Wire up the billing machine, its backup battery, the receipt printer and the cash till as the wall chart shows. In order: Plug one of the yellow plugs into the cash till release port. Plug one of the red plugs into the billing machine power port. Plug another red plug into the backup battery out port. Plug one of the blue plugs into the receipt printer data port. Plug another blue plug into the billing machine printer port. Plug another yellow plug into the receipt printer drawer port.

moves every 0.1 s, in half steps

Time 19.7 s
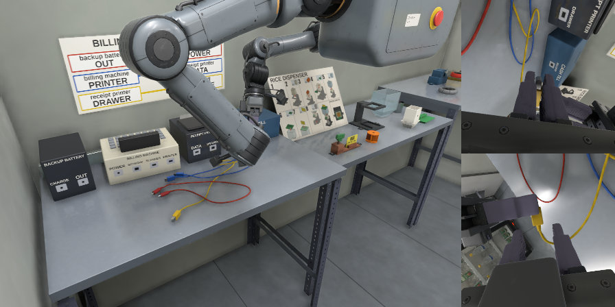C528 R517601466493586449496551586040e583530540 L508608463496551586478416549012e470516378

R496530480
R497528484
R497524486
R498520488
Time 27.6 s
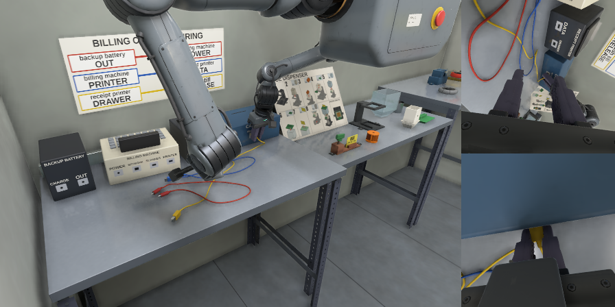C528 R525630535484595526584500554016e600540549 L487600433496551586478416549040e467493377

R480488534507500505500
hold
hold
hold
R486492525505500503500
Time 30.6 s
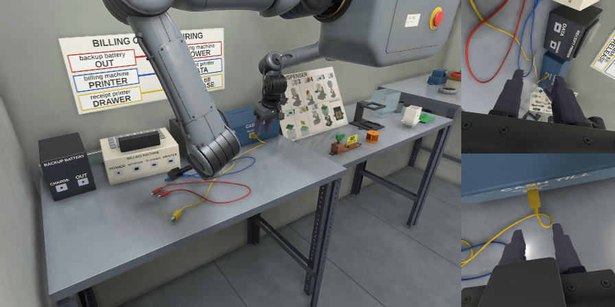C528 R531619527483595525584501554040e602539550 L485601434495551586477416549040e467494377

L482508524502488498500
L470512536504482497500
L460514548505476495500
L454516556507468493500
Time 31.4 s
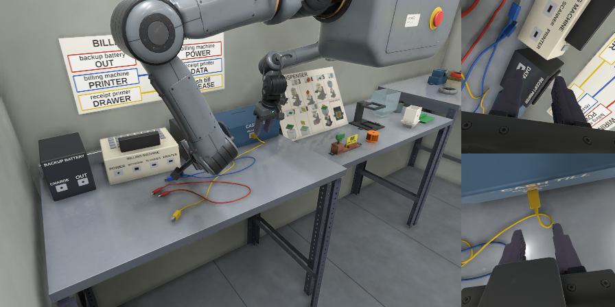C528 R531619527483595525584500554040e602539550 L463605458458543580449416518040e468509378

L417498557521436480500
L412490550526430477500e517564505
L413488535530426474500e521564504
L419490516531422472500e523564506
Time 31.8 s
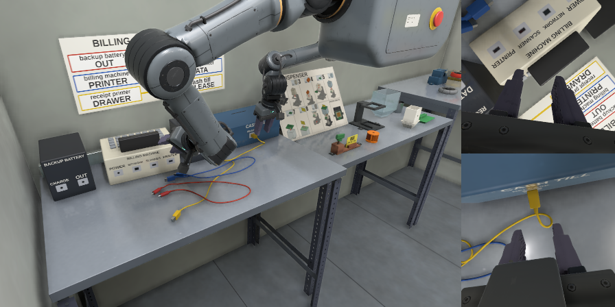C528 R531619527483595525584500554040e602539550 L444603467428540557437429470040e472523379

L425490500535418469500e528564507
L433492482538416466500e532562506
L447498467540414466500e532560508
L463504454540412466500e534558510
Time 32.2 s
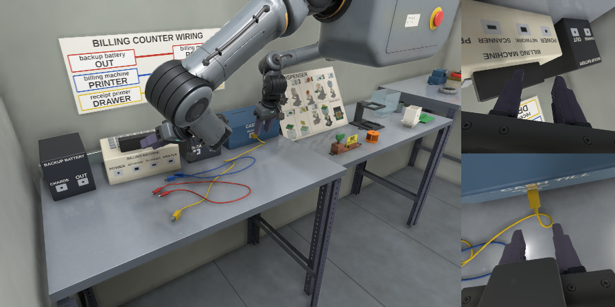C528 R531619527483595525584500554040e602539550 L431602463415550517460461417040e478536380

L478508449540414466500e536554509
L493512444538416466500e536550509
L509516441534418467500e534546510
L520518447532422467500e532540510
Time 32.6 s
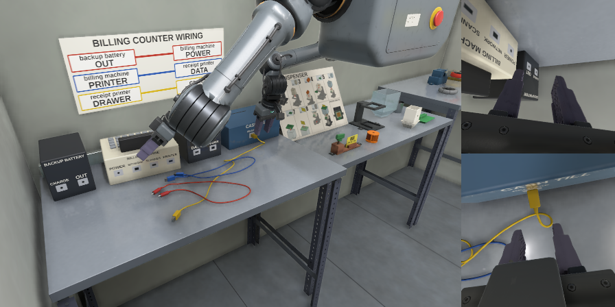C528 R531619527483595525584500554040e602539550 L431605451431570484515492401040e486547382

R500500500 L528518454529426470500e530534508
L533516459525432473500e526528507
L536512465522440475500e525524505
L537510470518448478500e523520504
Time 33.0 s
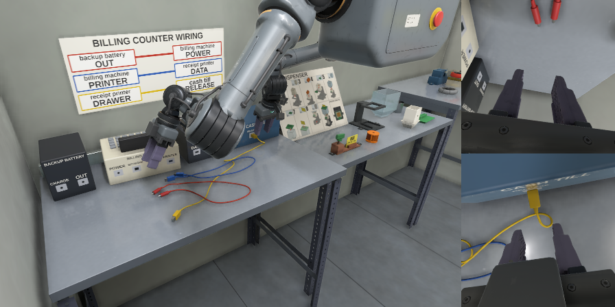C528 R531619527483595525584500554040e602539550 L438608442459586471560502420040e493554384

L532508477515458481500e519516504
L526506485511466486500e515512505
L519504490508476488500e511508504
L511502496505486493500e506506501
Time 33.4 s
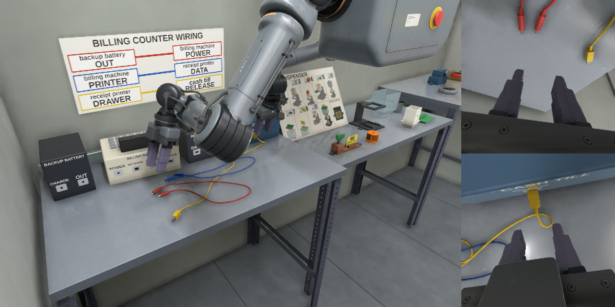C528 R531619527483595525584500554040e602539550 L444610439475592471577500436040e497557384

L506500499502494498500e502502500
hold
hold
hold
L496510509
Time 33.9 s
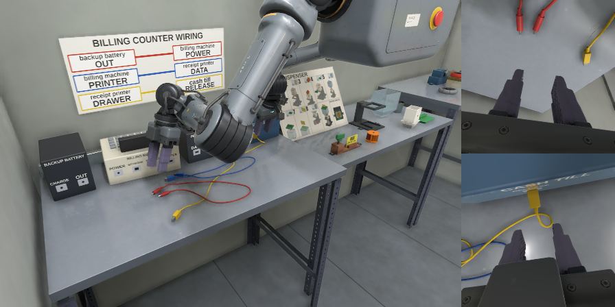C528 R531619527483595525584500554040e602539550 L444610439476593471578500437040e497557384

L490522520
L485538529
L482550536
L484554536
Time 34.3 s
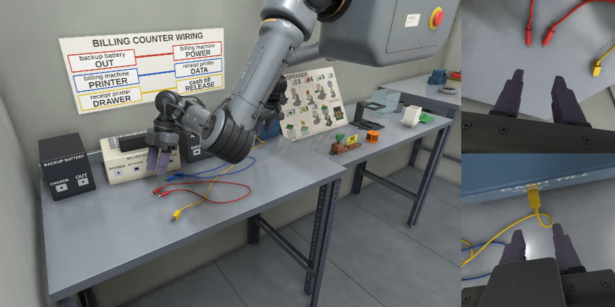C528 R531619527483595525584500554040e602539550 L441618445476593470578500438040e500563393

L486550531500500500500
L490540520
L492526512
L495512505
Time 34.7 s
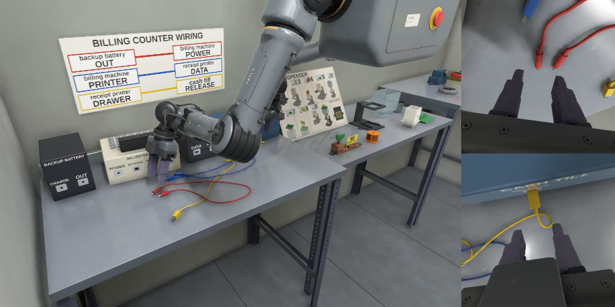C528 R531619527483595525584500554040e602539550 L439626450477593470578500438040e504569403

L498504502
hold
hold
L502500500500500500480
hold
